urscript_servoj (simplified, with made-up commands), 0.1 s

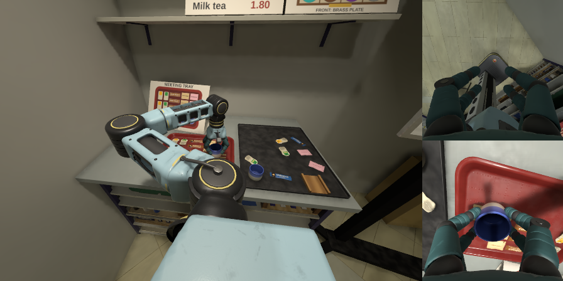R joints 92 23 88 116 88 90 28, 101 -593 883, -1 -1 -100, 97 23 -1, 36, tips 19 -26 131, 19 26 131, -19 31 131, -19 -30 131. L joints 27 117 13 133 -44 101 0, 266 288 1070, 0 1 -100, 71 -70 0, 40, tips 19 28 131, 19 -28 131, -19 -28 131, -19 28 131. Torso joints 600. Base. Head -83 37. Camera 62 -87 1315, 10 -79 -60, -99 -12 0
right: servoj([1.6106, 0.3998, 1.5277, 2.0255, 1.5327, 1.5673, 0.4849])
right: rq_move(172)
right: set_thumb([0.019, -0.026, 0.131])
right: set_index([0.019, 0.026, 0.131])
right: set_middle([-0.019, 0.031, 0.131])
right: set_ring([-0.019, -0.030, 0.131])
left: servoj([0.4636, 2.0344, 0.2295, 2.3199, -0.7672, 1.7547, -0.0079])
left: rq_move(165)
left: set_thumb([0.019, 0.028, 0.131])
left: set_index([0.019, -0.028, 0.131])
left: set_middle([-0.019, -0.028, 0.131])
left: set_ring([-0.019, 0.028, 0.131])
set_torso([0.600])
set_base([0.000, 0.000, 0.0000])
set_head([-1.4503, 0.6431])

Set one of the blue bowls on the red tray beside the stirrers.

right: servoj([1.5928, 0.2467, 1.5846, 2.1044, 1.5621, 1.5438, 0.5604])
right: rq_move(206)
right: set_thumb([0.018, -0.020, 0.129])
right: set_index([0.019, 0.015, 0.128])
right: set_middle([-0.018, 0.016, 0.127])
right: set_ring([-0.019, -0.016, 0.128])
left: servoj([0.4684, 2.0313, 0.2270, 2.3210, -0.7661, 1.7558, -0.0063])
left: rq_move(164)
left: set_middle([-0.019, -0.028, 0.132])
set_base([0.000, 0.000, 0.0001])
